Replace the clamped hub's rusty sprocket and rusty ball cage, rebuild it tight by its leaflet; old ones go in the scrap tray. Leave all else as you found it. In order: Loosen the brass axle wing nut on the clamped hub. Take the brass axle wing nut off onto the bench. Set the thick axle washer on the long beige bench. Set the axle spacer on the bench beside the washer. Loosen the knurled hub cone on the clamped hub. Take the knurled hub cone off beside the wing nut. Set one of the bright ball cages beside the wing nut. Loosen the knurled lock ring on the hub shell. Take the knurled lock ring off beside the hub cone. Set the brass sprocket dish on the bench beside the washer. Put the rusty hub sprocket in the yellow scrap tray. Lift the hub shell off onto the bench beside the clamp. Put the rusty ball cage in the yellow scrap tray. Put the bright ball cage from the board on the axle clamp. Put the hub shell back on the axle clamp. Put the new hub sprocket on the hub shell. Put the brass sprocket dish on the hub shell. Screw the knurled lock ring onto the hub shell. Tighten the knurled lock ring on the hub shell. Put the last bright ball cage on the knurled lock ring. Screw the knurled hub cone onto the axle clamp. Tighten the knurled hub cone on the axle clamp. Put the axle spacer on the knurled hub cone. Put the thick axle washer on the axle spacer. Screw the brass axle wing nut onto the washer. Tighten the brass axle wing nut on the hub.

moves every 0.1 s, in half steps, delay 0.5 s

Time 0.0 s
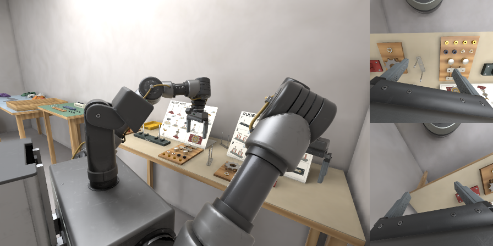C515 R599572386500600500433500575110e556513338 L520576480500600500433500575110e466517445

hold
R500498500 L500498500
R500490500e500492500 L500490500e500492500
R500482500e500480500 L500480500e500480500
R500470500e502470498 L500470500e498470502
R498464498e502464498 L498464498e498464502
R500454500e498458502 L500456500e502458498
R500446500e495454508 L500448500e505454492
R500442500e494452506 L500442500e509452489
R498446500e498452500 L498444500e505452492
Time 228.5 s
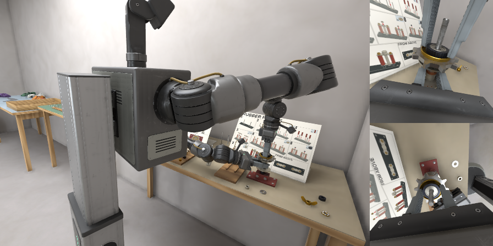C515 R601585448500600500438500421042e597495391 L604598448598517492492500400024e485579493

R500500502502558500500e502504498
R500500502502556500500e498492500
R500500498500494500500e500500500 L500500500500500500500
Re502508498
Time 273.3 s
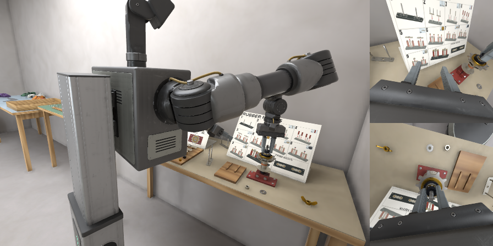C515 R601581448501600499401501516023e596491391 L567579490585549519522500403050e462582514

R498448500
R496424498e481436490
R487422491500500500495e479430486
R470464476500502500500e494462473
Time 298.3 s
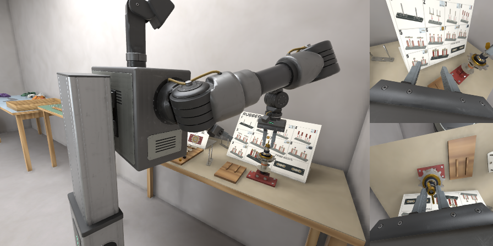C515 R601574449500600500415500553029e595486390 L567579490585549519522500403050e462582514

R498464504500500500471
R483476511e489478507
R470492520
R470512520
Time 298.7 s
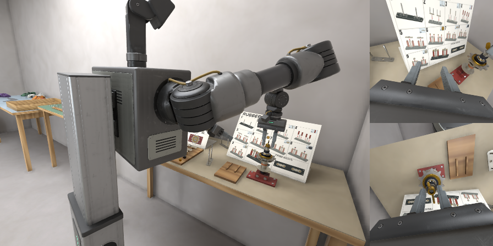C515 R601573448500600500415500553029e594485390 L567579490585549519522500403050e462582514

R483528515
R509524515
R531512519
R543502509
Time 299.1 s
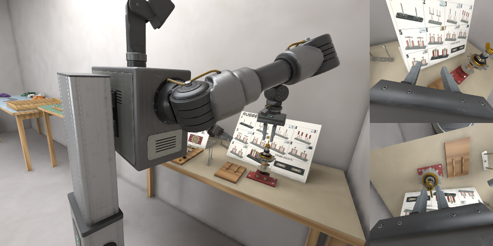C515 R598567450500600500415500553007e592481391 L567579490585549519523500403050e462582514

R547500494
R539498469
R528500450
R503500442
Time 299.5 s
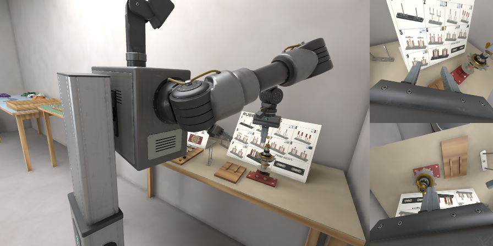C515 R598571453500600500415500553000e592483394 L567579490585549520523500403050e462582514

R474500448e512490447
R452500470e504490470
R442498499e498494496
R451498530e490496527
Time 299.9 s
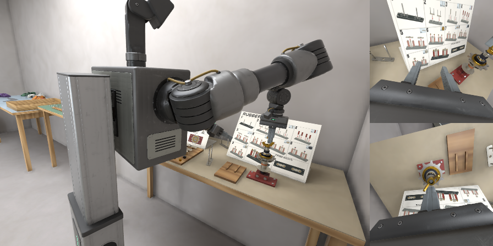C515 R606571450500600500415500553000e594485392 L567579490585549519523500403050e461582514

R468500550
R500500556
R526500550
R548500528
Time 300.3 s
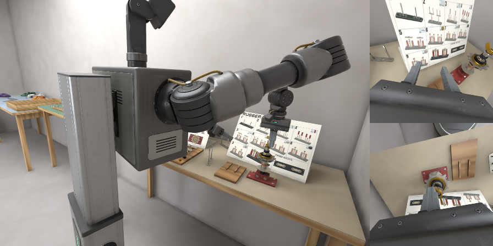C515 R599571443501600500416500554000e595483385 L567579490585549519522500403050e462582514

R556500500
R547500470
R530500450
R500500444
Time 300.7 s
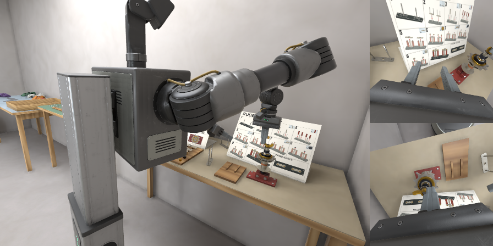C515 R597571451500600499416500553000e593483392 L567579490585549519522500403050e462583513

R474500450e512490449
R452500470e506492470
R444500500e498492498
R451500530
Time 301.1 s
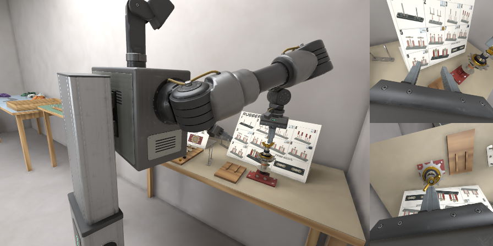C515 R606571451500600500415500553000e593485394 L567579490585549519523500403050e462583513

R470500550
R500498556
R526500548
R548500526
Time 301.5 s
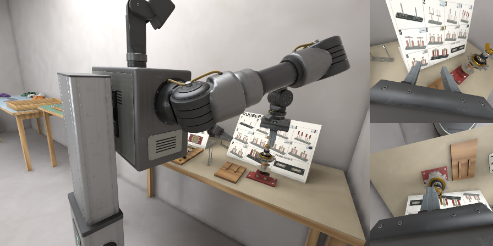C515 R599571443500600500416500554000e595483385 L567579490585549519522500403050e462582514

R556500500
R549500470
R530502450
R501502442e517492441
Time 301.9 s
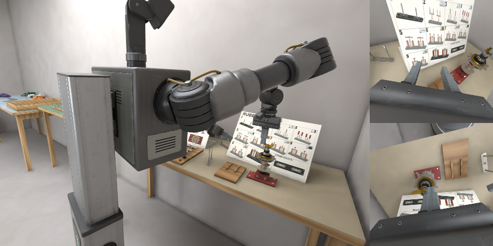C515 R597571453500600500415500553000e592484394 L567579490585549519522500403050e462582514

R476500448e512488447
R461498465
R459498485
R474498498
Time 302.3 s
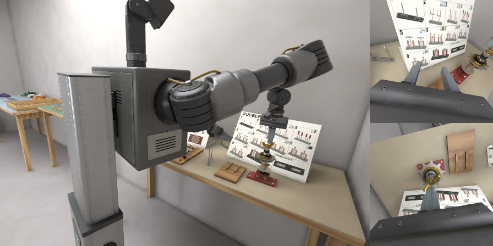C515 R606571451500600500415500553000e593485394 L567579490585549519523500403050e462582514

R490500501
hold
hold
hold
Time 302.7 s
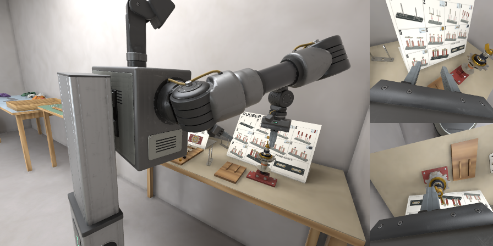C515 R601572443500600500415500553000e595483385 L567579490585549519522500403050e462582514

hold
R498500502
R494500504
R490500505
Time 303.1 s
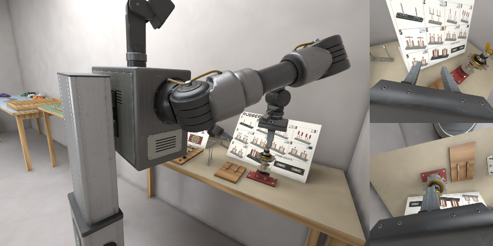C515 R599572442500600500415500553000e595483384 L567579490585549519522500403050e462582514

R485500507
R485500507
R487500509
R489500511
R489500513
R487500515
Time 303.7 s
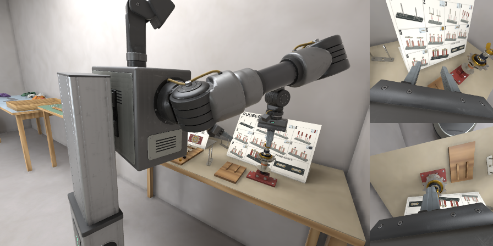C515 R599572443500600500416500554000e595483385 L567579490585549519522500403050e462582514

R489500515
R489498517
R490498519
R492498521
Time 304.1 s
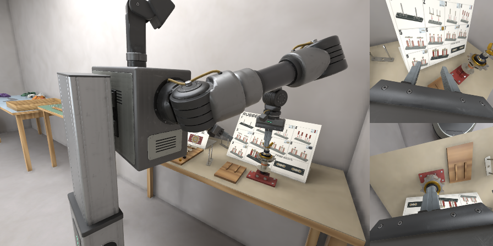C515 R597572444500600499416501554000e595483386 L567579490585549520522500403050e462582514

R492498521
R494498522
hold
R495500516
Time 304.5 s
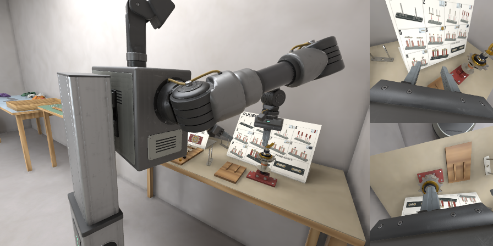C515 R596572446500600499416501554000e594483389 L567579490585549519522500403050e462582514

hold
hold
R501500512
R501490508
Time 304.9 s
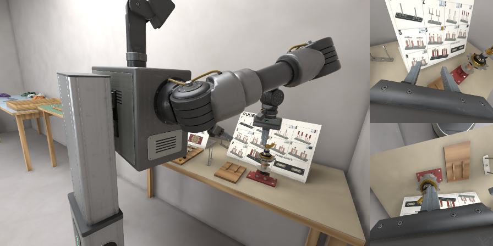C515 R595572448500600498416501554000e594483391 L567579489585549520522500403050e462582514

R502472498
R493458493504494498540
R473454492502488498540
R444458496502478500540e480452494
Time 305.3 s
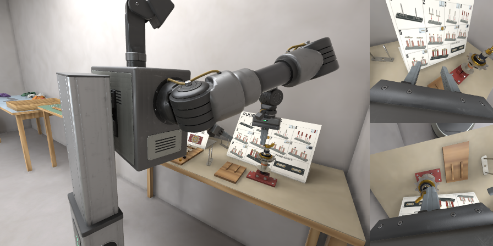C515 R595572448500600499416501553000e594484391 L567579489585549520522500403050e462582514

R422460502500470500540e469442508
R417466505500470500540e471452512
R431476507500476500535e479470512 L500500500
R459486505500484502500 L500500500
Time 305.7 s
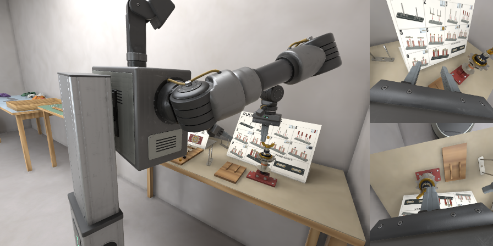C515 R593565447500600500413500550006e593480388 L567579490585549520523500403050e462582514

R484494501
hold
R500500500
hold
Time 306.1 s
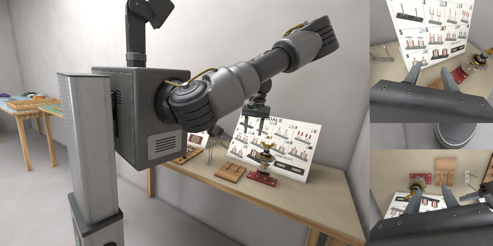C515 R579559448501600500406501534057e589471389 L567579490585549520523500403050e462582514

hold
hold
hold
hold
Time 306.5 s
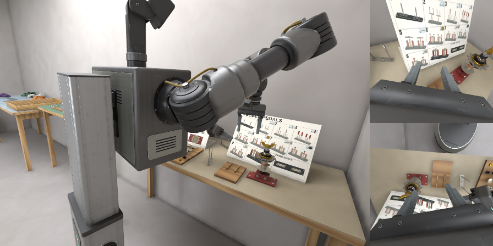C515 R576558448500600500404500530070e587469390 L567579490585549519522500403050e462582514

hold
hold
hold
hold
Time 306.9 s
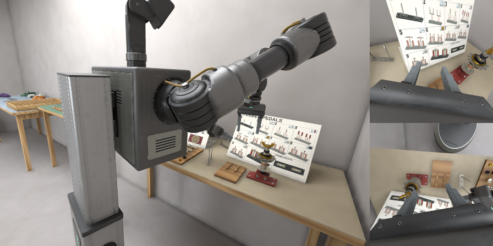C515 R575558448500600500404500530070e587469390 L567579490585549519522500403050e462582514

hold
hold
hold
hold
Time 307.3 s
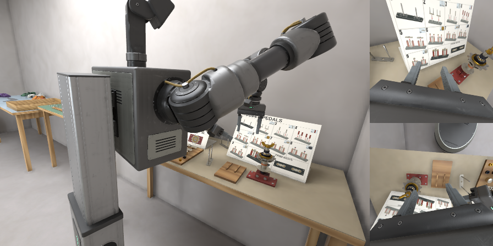C515 R575558448500600500404500530070e587469390 L567579490585549519523500403050e462582514

hold
hold
hold
hold
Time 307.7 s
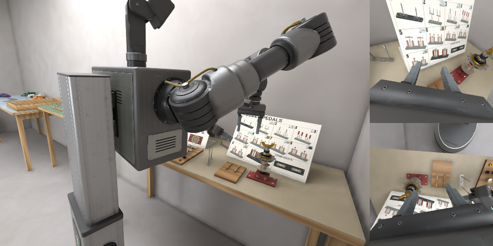C515 R575558448500600500404500530070e587469390 L567579490585549519522500403050e462582514

done
